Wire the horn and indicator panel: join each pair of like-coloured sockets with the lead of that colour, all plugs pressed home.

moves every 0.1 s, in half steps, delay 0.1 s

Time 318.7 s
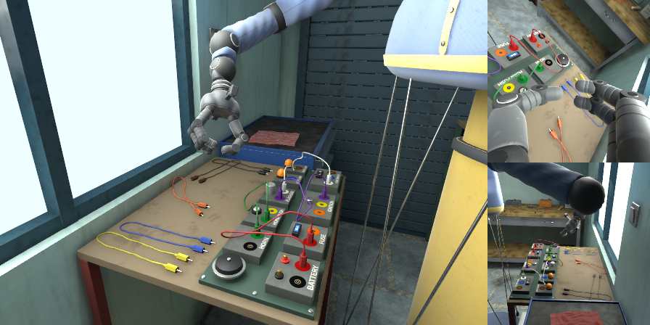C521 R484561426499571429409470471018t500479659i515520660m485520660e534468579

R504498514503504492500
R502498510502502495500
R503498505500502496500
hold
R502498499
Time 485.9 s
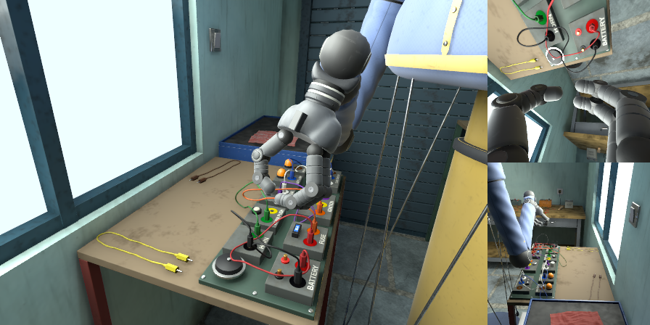C521 R514563365459590484565516426018t500478659i515520660m485519660e575566484

R476500491494506507500e479492516
R473500490493506508500e473488517
R469500486491508509500e467486520
R469500477487508510500e464486517
R470498470485506509500
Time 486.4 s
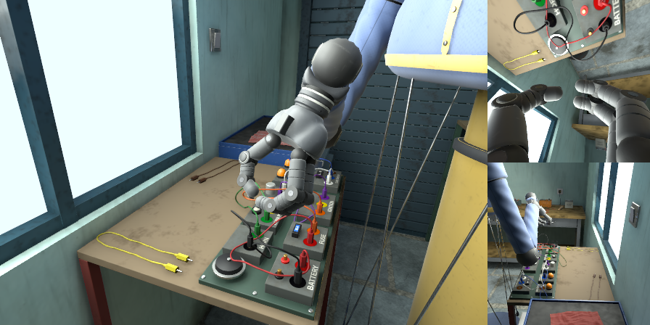C521 R505563362451585481558515420018t500478659i515520660m485519660e565562488

R471496461481504507500
R472494454478504506500
R475496450477502506500e455478512
R476498449476502505500
R478498448474500501500
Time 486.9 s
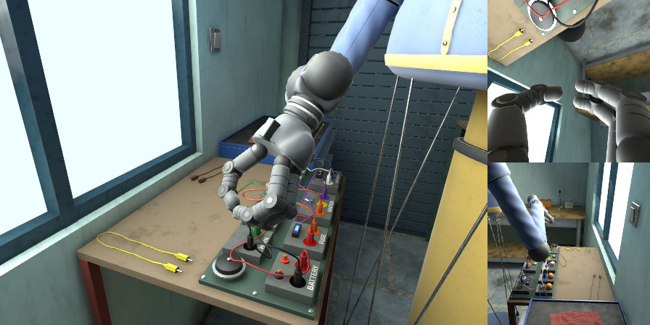C521 R497562349445577467554503416018t500478659i515520660m485519660e549554492

R478498448473500499500e465480510
R481500449472500497500e457474511
R483502453473498495500e453468513
R484506457474496492500e456468514
R483508459475496489500e454466515
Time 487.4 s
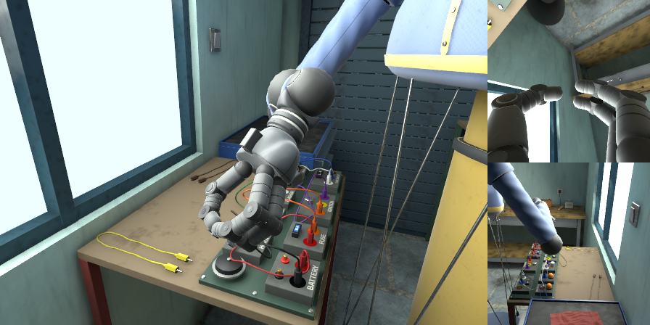C521 R491563337446569452553483417018t500478659i515520660m485519660e537547494

R488510464476498487500e452460516
R488512470476498482500e448454517
R488516475477496480500e448450520
R487518482481496478500e445446519
R486518489484498474500e445442519
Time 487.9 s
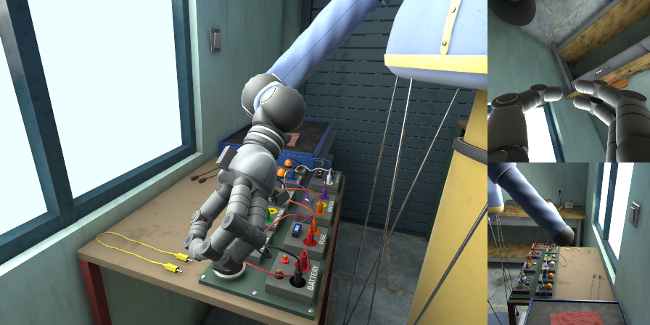C521 R487567328457564437549458424018t500478659i515520660m485519660e522535498

R485520496485498472500e446440521
R486520504488498470500e446438521
R485520511490500469500e448434520
R482520517494502468500e451432518
R480520524495502465500e454432519
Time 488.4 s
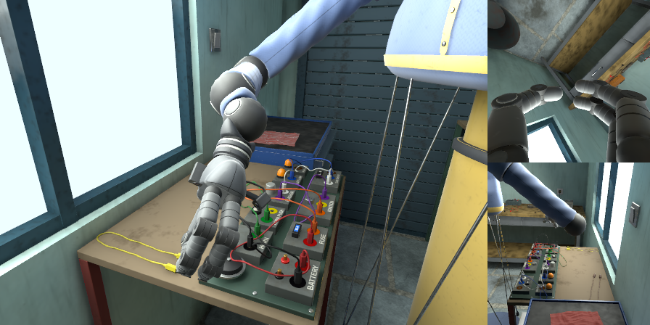C521 R482573329473565429535438430018t500478659i515520660m485519660e507519502

R479518530497504464500e456432518
R477514535501506464500e459432517
R475512542503506463500e461432516
R474510545503508463500e464432517
R474506549506510464500e467434515
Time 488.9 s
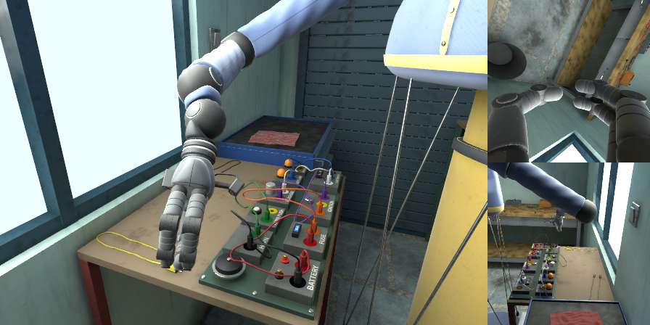C521 R475578340494570429504429430018t500478659i515520660m485519660e495497509

R473502552508510465500e472434515
R479502554510506465500e474436510
R484500556511502466500e475438507
R488498556512500468500e478444506
R491494557513500470500e480448505
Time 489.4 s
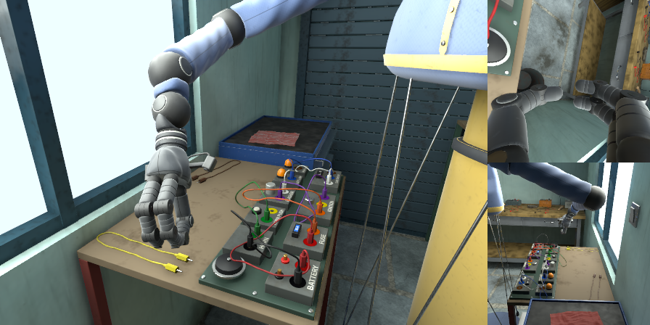C521 R470579356513575435478438424018t500478659i515520660m485519660e488481512

R493490556511500471500e482452504
R492486554512502473500e484452503
R490480551512502473500e487456500
R491480548512502474500e488460499
R492480545511504477500e488464499
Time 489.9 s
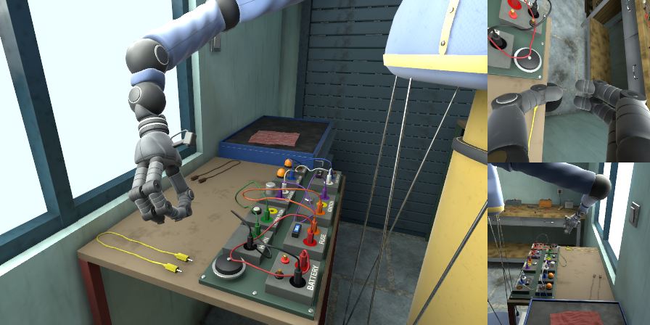C521 R467575372531575442461454420018t500478659i515520660m485519660e484468515

R491478542510504478500e491466500
R493476536509504481500e489470496
R494476534509504482500e492472497
R495480531509504485500e492476497
R494480525506504489500e492480497
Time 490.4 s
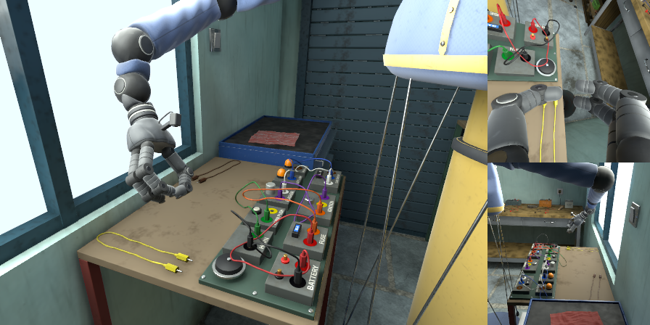C521 R464570383542573446451469419018t500478659i515520660m485519660e483460516

R496484520506502489500e495486494
R498486514505502491500e495488494
R500488509504502494500e496490495
R501492506
hold
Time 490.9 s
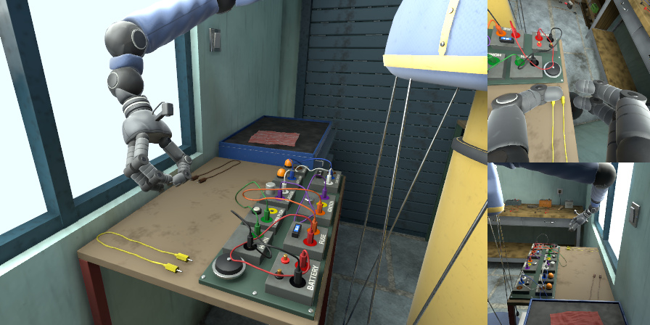C521 R463567387546572448447475419018t500478659i515520660m485519660e482456516

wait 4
R504496498
hold
R504498498
hold
hold
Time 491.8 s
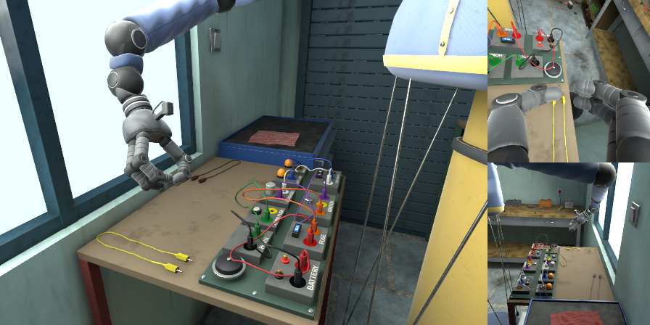C521 R464567387546572448447475419018t500478659i515520660m485519660e482456517

R504506500499500498500
R503518503
R505542506
R509564509
R510580508e502540481
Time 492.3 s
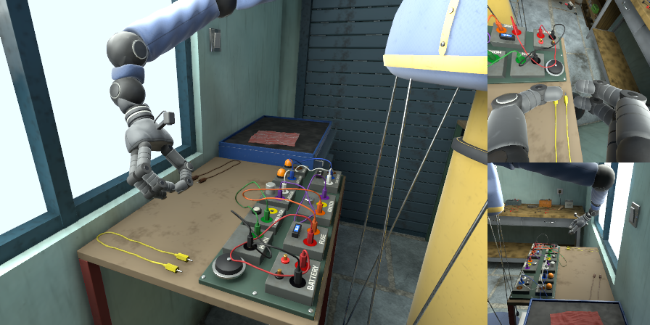C521 R465576389547571448447476419018t500478659i515520660m485519660e483462515

R510592507
R510594502
R511592499
R508578494
R506562489e502536466
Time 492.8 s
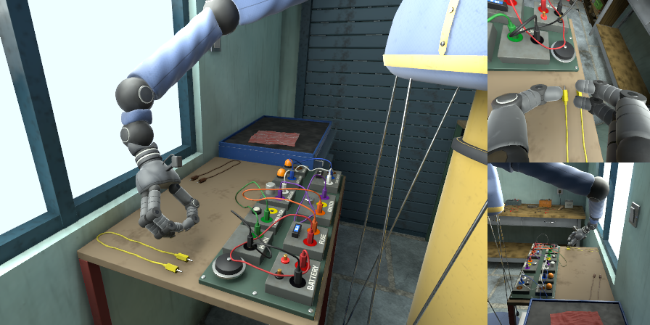C521 R467601390547571448447476419018t500478659i515520660m485519660e484476508

R503536492e496518473
R502514495
R503504497
hold
R502498499
